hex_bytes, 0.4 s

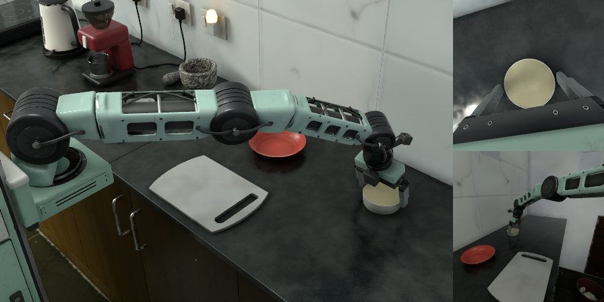R 350 947 1129, 23 95 21, 69 0 -73, 110. Camera 1790, -3 58 81, 100 5 0

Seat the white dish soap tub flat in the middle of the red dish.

7F0805839800800800000
